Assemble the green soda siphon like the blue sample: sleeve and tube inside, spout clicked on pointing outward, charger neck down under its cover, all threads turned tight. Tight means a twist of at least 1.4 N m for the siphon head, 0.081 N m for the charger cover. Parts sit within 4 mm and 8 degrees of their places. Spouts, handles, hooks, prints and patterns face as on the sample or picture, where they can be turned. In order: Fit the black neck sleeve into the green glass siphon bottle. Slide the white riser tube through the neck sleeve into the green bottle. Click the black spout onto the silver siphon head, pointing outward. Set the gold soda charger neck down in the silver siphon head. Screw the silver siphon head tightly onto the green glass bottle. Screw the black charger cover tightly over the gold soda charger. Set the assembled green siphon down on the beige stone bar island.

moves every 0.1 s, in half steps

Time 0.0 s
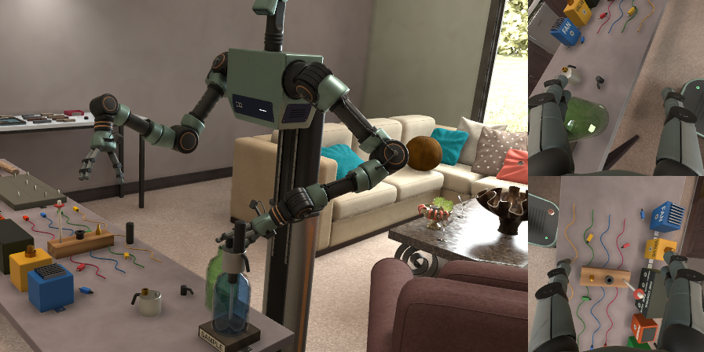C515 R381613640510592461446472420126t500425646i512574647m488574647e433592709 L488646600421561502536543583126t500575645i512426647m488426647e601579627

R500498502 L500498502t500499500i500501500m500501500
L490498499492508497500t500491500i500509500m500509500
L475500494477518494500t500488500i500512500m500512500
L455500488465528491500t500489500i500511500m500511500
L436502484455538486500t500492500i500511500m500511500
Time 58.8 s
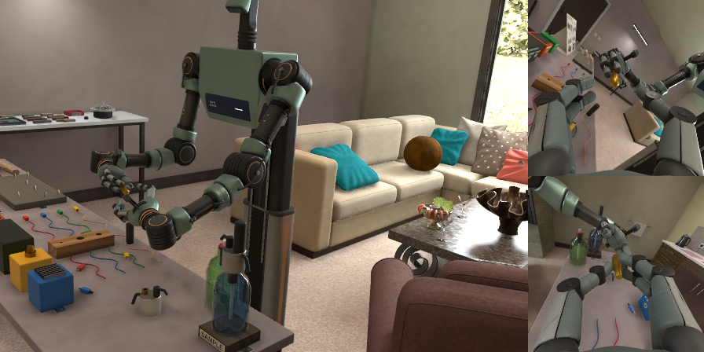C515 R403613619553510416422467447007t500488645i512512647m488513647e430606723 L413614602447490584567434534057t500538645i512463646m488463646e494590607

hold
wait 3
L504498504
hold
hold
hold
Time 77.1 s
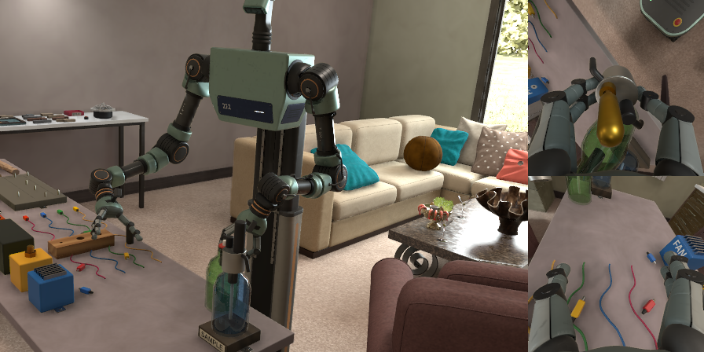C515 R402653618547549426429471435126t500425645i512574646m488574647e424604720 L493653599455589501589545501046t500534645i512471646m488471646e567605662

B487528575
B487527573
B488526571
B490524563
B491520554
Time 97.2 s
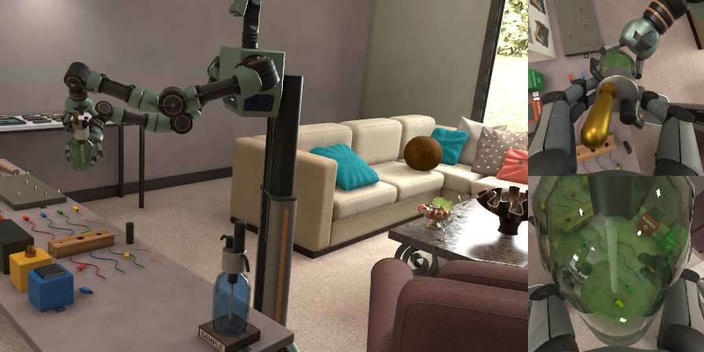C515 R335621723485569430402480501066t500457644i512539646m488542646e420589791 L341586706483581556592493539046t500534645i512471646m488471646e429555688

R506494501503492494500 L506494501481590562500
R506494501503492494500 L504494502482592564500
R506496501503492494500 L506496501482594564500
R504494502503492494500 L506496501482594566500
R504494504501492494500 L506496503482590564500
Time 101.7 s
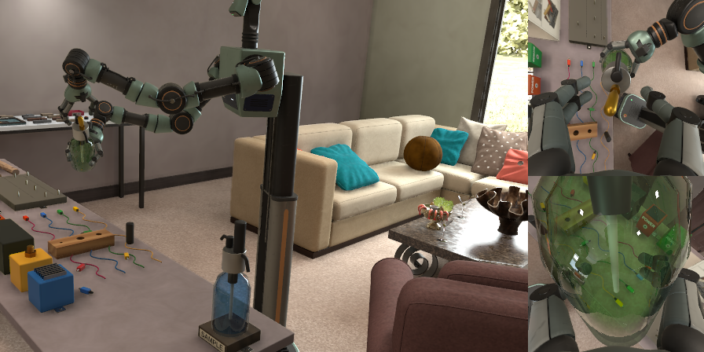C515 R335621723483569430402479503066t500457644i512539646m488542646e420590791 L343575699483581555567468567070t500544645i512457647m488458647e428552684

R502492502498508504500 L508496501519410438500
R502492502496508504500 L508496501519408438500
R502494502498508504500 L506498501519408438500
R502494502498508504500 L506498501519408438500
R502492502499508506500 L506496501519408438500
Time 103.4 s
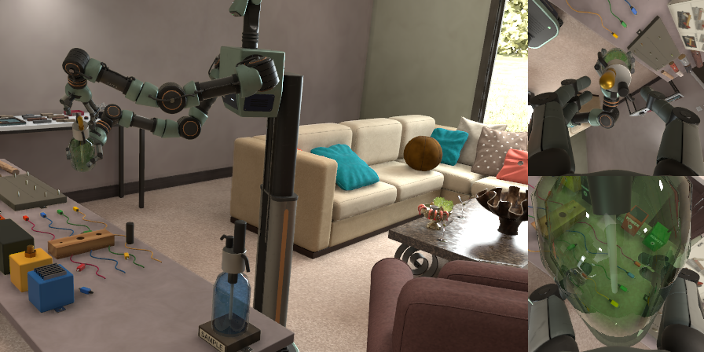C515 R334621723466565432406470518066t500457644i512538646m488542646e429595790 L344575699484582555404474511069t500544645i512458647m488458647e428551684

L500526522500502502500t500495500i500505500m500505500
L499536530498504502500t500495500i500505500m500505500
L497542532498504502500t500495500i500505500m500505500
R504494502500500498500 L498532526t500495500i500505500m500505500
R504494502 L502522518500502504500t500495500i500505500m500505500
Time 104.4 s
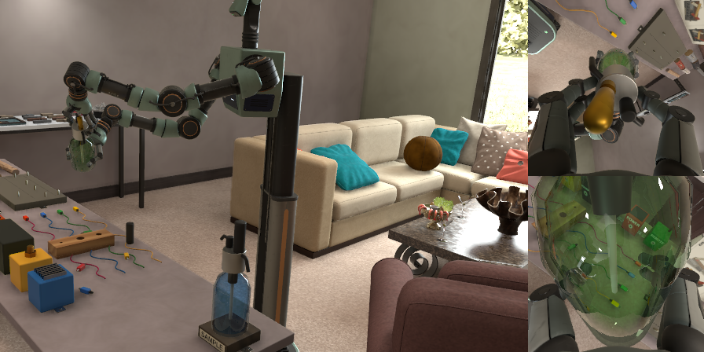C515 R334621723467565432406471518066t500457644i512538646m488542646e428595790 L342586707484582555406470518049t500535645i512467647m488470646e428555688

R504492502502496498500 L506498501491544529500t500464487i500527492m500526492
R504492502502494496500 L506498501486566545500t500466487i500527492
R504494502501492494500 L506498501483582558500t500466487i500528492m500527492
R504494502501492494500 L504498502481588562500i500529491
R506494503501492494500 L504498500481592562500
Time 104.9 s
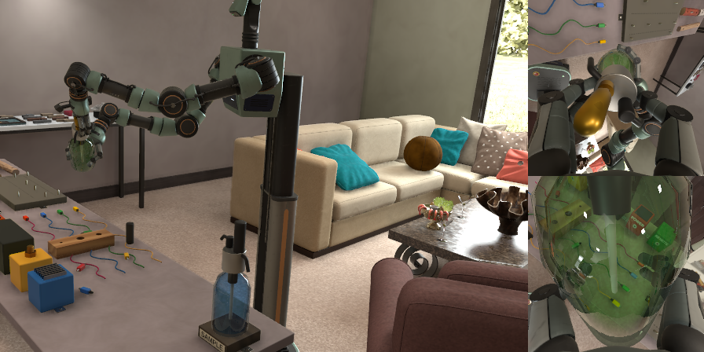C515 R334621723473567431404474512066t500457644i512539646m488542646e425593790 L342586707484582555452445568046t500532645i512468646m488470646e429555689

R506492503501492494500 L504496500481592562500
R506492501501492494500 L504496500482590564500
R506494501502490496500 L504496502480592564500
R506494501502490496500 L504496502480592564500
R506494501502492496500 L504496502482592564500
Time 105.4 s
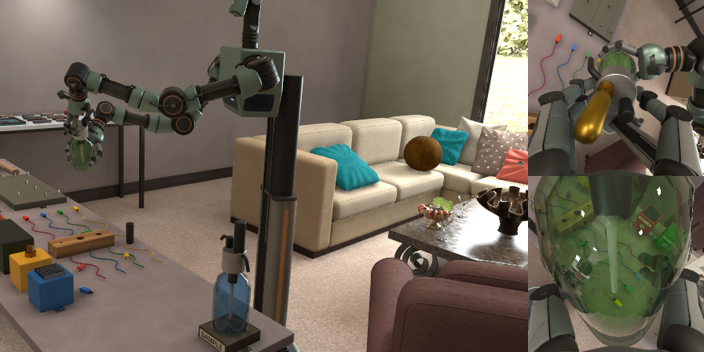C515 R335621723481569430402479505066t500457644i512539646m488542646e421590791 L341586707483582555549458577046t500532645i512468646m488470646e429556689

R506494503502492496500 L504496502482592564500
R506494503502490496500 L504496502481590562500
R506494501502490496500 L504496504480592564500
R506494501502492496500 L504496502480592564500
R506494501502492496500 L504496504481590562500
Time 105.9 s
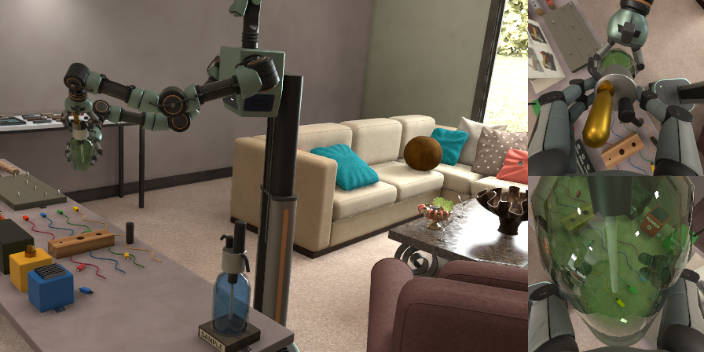C515 R335621723489570429401483498066t500457644i512539646m488542646e417587791 L341587707483581556599512512046t500532645i512468646m488470646e429555688

R506494501504492496500 L504496502482592564500
R506494501504492496500 L506494501482592564500
R506494501501492494500 L506496503482592564500
R506494501501492494500 L506496503482594564500
R504494502504492496500 L508496503482592564500
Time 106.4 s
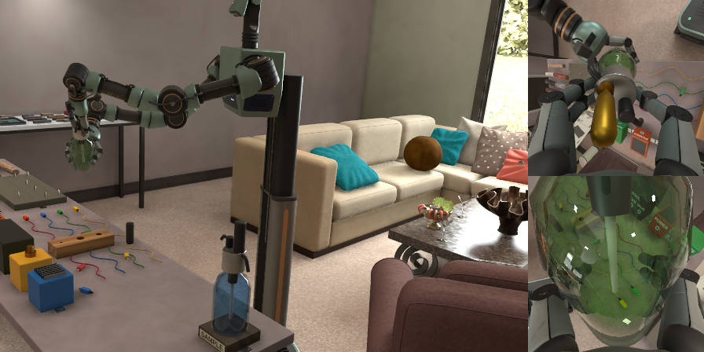C515 R336621723498571430401488491066t500457644i512538646m488542646e413584791 L341586707484581556553555435046t500532645i512468646m488470646e428554688

R504494502504492496500 L508496503481590562500
R504494502503492494500 L508496503481592562500
R506494501503492494500 L508496501482594564500
R504492504503492494500 L508498501482592564500
R504494504503492492500 L508498501482592564500
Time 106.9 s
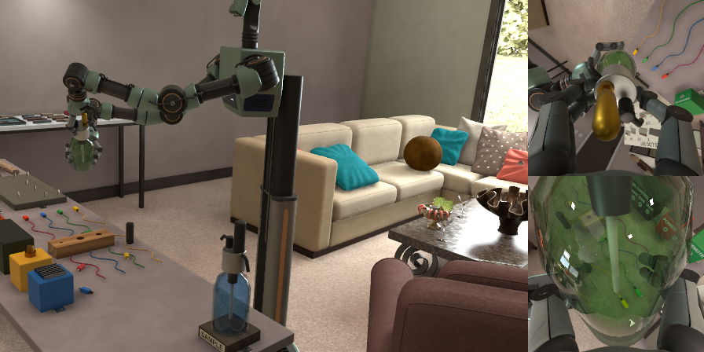C515 R337621723506572431402492483066t500457644i512538646m488542646e409579790 L341587707485581556456545422046t500532645i512468646m488470646e428554688

R504492502503494494500 L508498501481592562500
R504494502503494494500 L508498501481588560500
R506494501501494494500 L508498501485574552500
R506492501501496494500 L508498499487556539500
R506492501502498496500 L508496499492532523500
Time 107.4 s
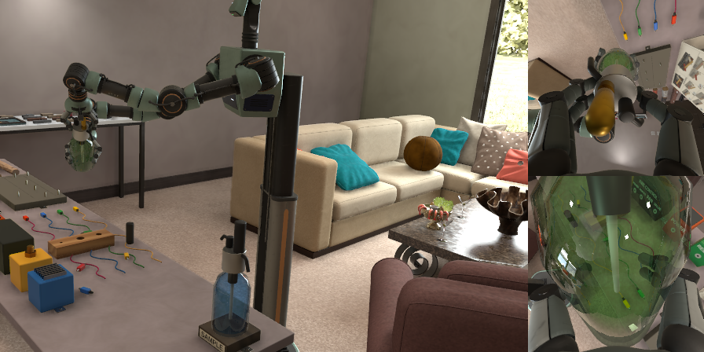C515 R337621723513573433403496477066t500457644i512538646m488542646e405574789 L341587707485582556404501472046t500532645i512468646m488471646e428554689

L508496501497512508500
hold
hold
Lt500474492i500522494m500521494
L506496499500498500500t500491498i500508499m500507499
L506496499500496498500t500501500i500499500m500499500
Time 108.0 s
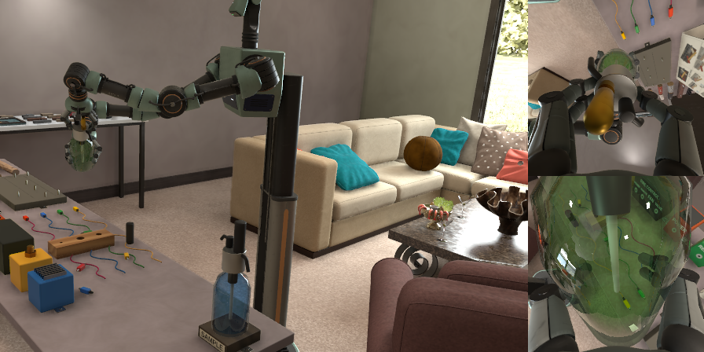C515 R337621723514573433403497477066t500457644i512538646m488541646e405573789 L341587707485582555403498476047t500533645i512468646m488470646e428555689

L506496499502494496500t500502500i500498500m500498500
R504492502500502500500 L508488495505478484500t500502500i500497500m500497500
R504492502500504502500 L511478489509456471500t500503500i500496500m500496500
R506494503498506502500 L512466481514434457500t500509500i500491500m500489500
R506494503498508504500 L514460475517418444500t500510500
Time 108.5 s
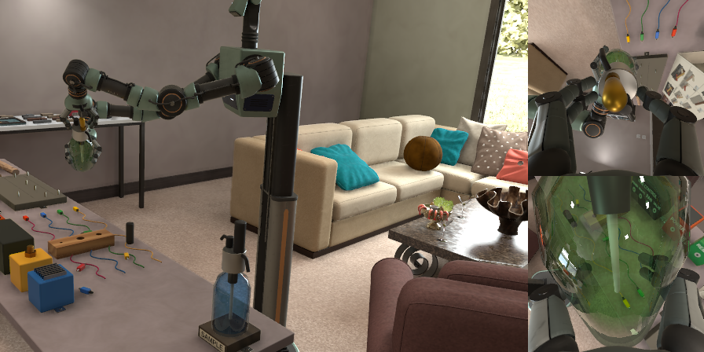C515 R337621723511573433402496479066t500457644i512538646m488541646e406575789 L342583705485582556416519449059t500540645i512463647m488465647e428554687

R504492502498508504500 L514454473519410438500t500507500
R504492500498508504500 L514456475519408438500t500501500
R502494502496508504500 L511472485519408438500
R502494502497508506500 L508488495519410438500m500499500
R502492504499508506500 L506496501518408436500
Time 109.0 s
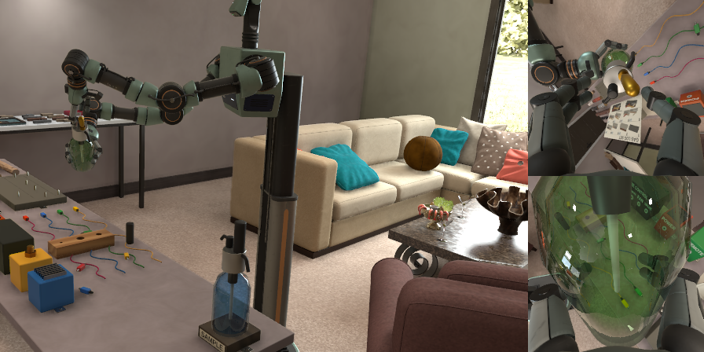C515 R336621723504572431401492486066t500457644i512538646m488541646e410580790 L344575699484581557490556418070t500545645i512458647m488458647e428551684

R504492502498506504500 L504496502518408436500
R504494502498506504500 L504498502519410438500
R502494502499508506500 L506498499519406438500
R504494502499508506500 L506498499519408438500
R504492502496506504500 L506498499519410438500
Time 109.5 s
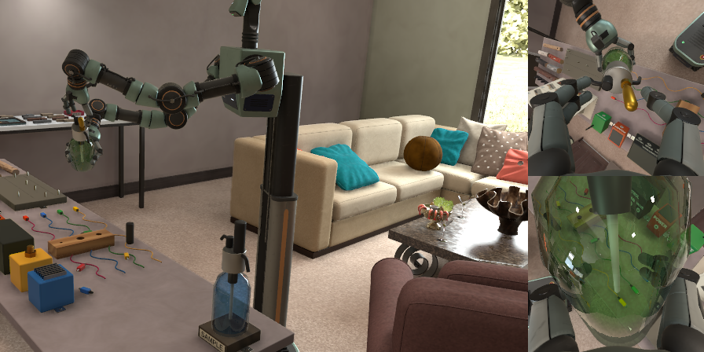C515 R336621723495572430401486493066t500457644i512538646m488541646e415585791 L343575699484581556585540467070t500545645i512457647m488457647e428551684

R504492502496506504500t500530496m500470493 L506498501519408438500
R502492502498508504500 L506498501519408438500
R502494502498508504500 L506496501519408438500
R502494502499508506500 L506498499518408436500
R504492502499506506500 L506498501519408438500
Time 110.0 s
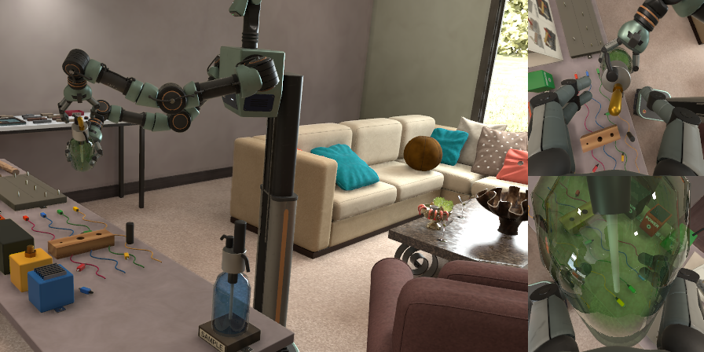C515 R335621723488570430402482499066t500456644i512538646m488541646e418588791 L343575699483581556590490542070t500545645i512457647m488457647e428551684

R504492500498506504500 L506498501519408438500
R502492500498508504500 L508498501519408438500
R502494502498508504500 L506498501519410438500
R504494504499508506500 L506498501519408438500
R502492502499506506500 L506496501519410440500
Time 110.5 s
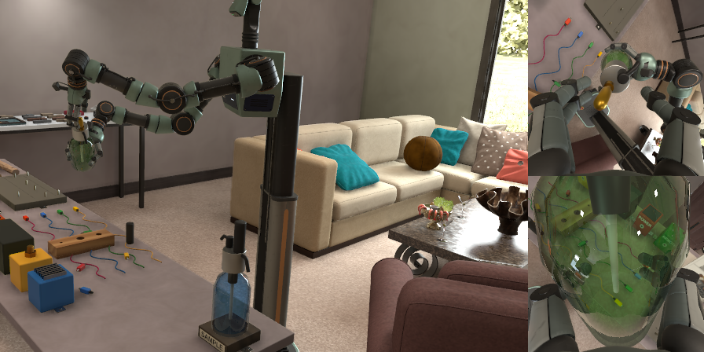C515 R335621723479569430403477507066t500456644i512538646m488541646e422591791 L343576699483582555502445583070t500545645i512457647m488457647e428552684

R504494502498506504500 L508496503519408438500
R502492502496508504500 L508496501519408438500
R502492502496508504500 L506496501519408438500
R504494502498506504500 L506498501517414440500
R504494502498506504500 L506496503515428448500
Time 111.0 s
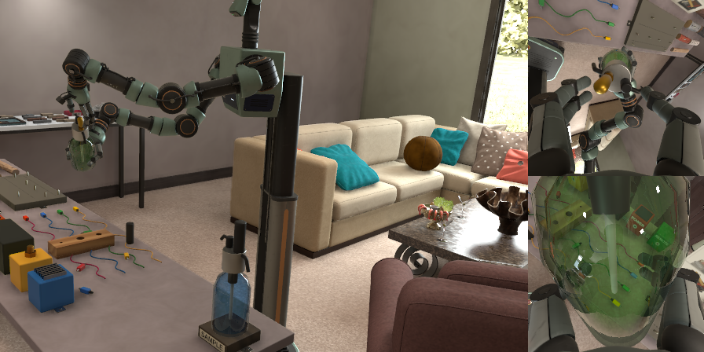C515 R334621723472566431405473513066t500456644i512538646m488541646e426593790 L344576699484582555417459537070t500545645i512457647m488457647e428551684

L506496503511444461500
L506496501506466479500
R502492502500502500500
hold
hold
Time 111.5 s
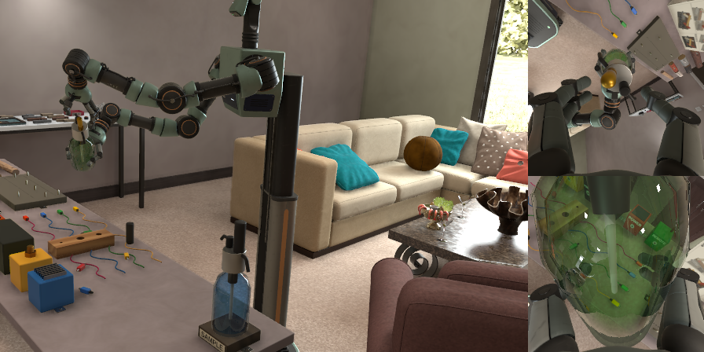C515 R334620723469566431405472516066t500456644i512538646m488541646e427594790 L344575699484582555404474511070t500545645i512457647m488457647e428551684

L503512512500502500500t500496500i500504500m500504500
L498528522t500495500i500505500m500505500
L497540530498504502500t500495500i500505500m500505500
L497540532498504504500t500495500i500505500m500505500
R504494502 L498532526t500495500i500505500m500505500
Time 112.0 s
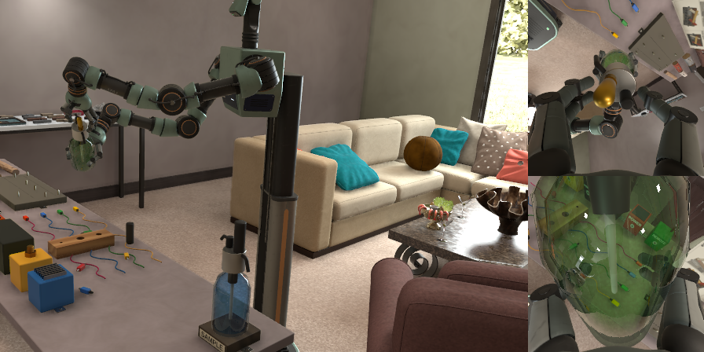C515 R334621723469566431405472516066t500456644i512538646m488541646e427594790 L342583705485582555405473514059t500539645i512463647m488463647e428554687

L502522518500502502500t500495500i500505500m500505500
L505510510498504502500t500495500i500505500m500505500
L506502503498504502500t500501500i500505500m500505500
Lt500501500i500501500m500505500
R504492502500498498500 L506498501499506506500m500505500
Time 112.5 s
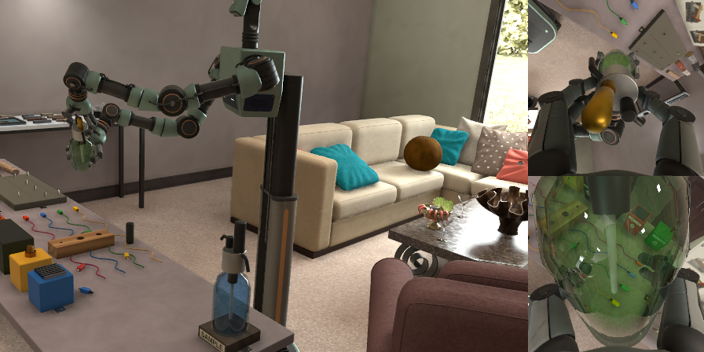C515 R334621723469566431405472516066t500456644i512538646m488541646e427594790 L342587707485582555405472516051t500537645i512467647m488469647e428554689

L506498501496524518500i500499500m500505500
R504494502500496498500 L504498502491544531500t500487498i500510498m500509498
R506494501500494496500 L504496500486566545500t500474493i500520495m500517495
R506492501502492496500 L504496500483582556500t500466487i500528491m500525491
R506492503502492496500 L504496500481590562500t500469488i500528491
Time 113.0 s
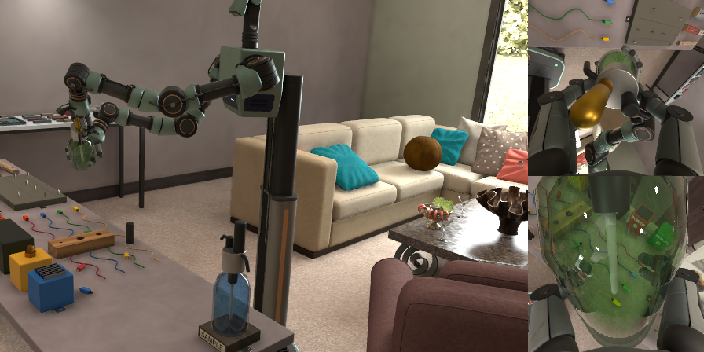C515 R334621723473567431404474513066t500456644i512538646m488541646e425592790 L342587707484582555429452551045t500532645i512468646m488473646e429555689

R508494501500490496500 L504496500482592564500t500468488i500531490m500527490
R508494501500490496500 L504496500482592564500
R508494501500490496500 L502496500482594566500
R508494503502490498500 L502496502482594566500
R508494503502490498500 L502494502482590564500
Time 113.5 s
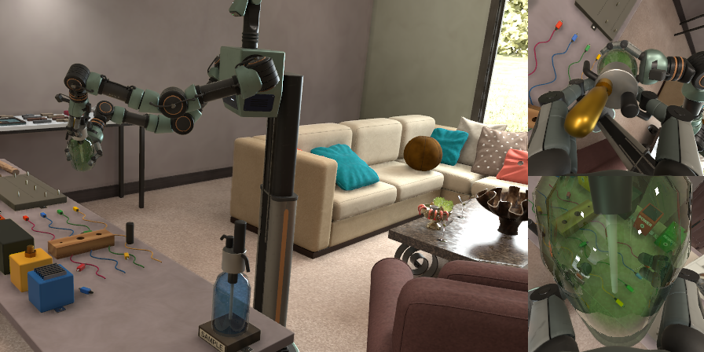C515 R335621723482569430402480506066t500456644i512538646m488541646e421590791 L341588707483582555532451581044t500531644i512468646m488473646e429556689

R508494501502490498500 L502494502482590564500
R508496501502490498500 L502494502481588560500
R508496501502490500500 L504494502485576552500
R508496501502492500500 L504494504488558541500
L504494502494534523500
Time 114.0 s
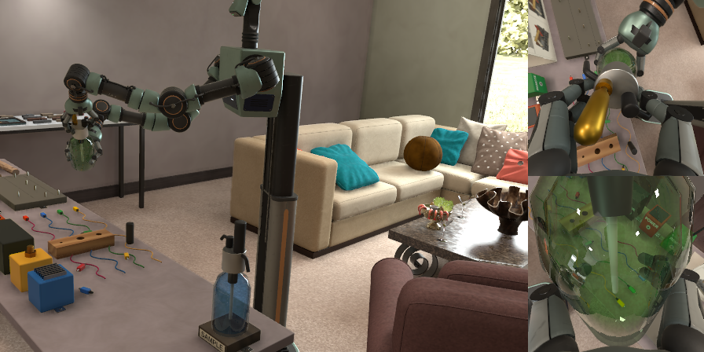C515 R335620723489570429401484500066t500456644i512538646m488541646e418587791 L341587707483581556592493539044t500532644i512468646m488474646e429556689

R506496501
L506494501
hold
hold
R504496502502496502500 L506494501495516512500
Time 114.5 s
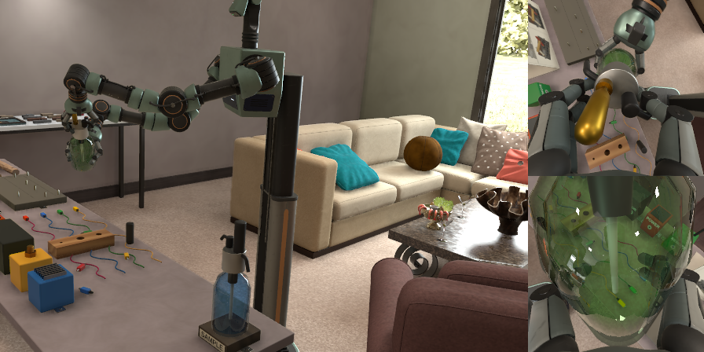C515 R335620723489570429401484499066t500456644i512538646m488541646e417587791 L341587707483581556594496533044t500532644i512468646m488474646e429555688

L506494501492534525500
R506496501504494500500 L504494502489552535500
R506496501504494498500 L504494502488562541500
R504494502504494498500 L506494501488566545500
R504496502504494498500 L508494501486568545500
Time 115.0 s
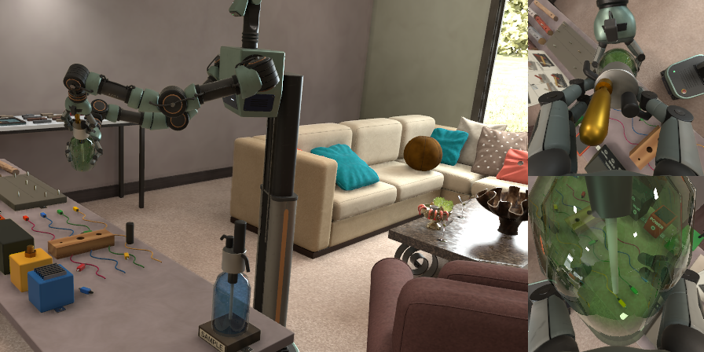C515 R336621723493570429401486495066t500456644i512538646m488541646e415586791 L341587707483581556595528488044t500532644i512468646m488474646e429555688

R504496502504494498500 L508494501487558539500
L508494503491544531500
R502494502502500498500 L508496501495526516500
L508496501
R502494502
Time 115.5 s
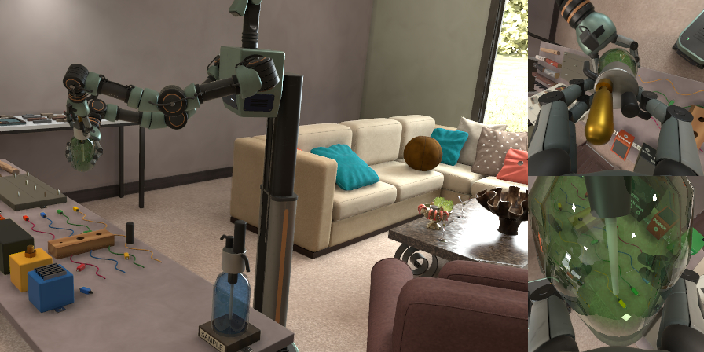C515 R336621723496571429401486492066t500456644i512538646m488541646e414585791 L341587707484581557577546456044t500532644i512468646m488474646e428554688

L508496501
L508496501498502502500
R502496502504500496500 L508496501495516510500
R502496502504498496500 L508496501494532521500
R502494502504496496500 L508496501491550533500
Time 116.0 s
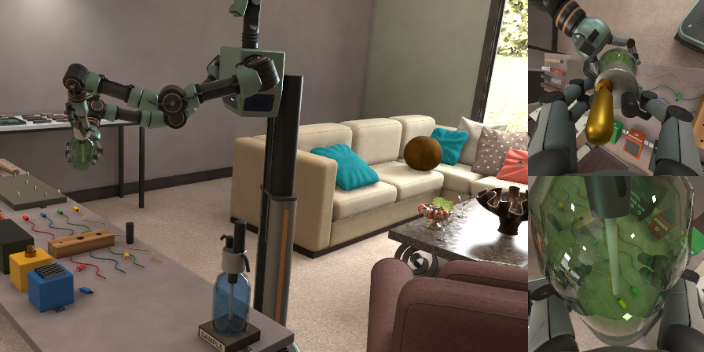C515 R336621723498571430401487490066t500456644i512538646m488541646e414584791 L341587707484581557563553443044t500532644i512468646m488474646e428554688

R504494504503496494500 L510496501488562541500
R504494502503496494500 L510496501486566545500
R502494502503496494500 L510496501486566545500
L510496501487558539500
R500494504501498494500 L510496501489546529500
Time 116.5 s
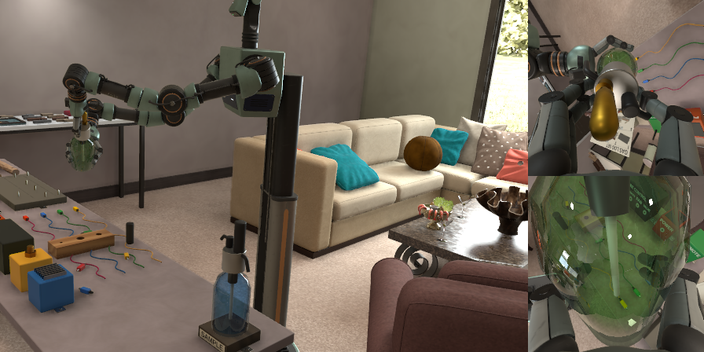C515 R337621723502572430402489485066t500456644i512538646m488541646e411581790 L341587708484581557502558418044t500532645i512468646m488474646e428554688

R502494504 L510498501493524517500
hold
R502494504
hold
L508498499498504500500
L508498499495516510500
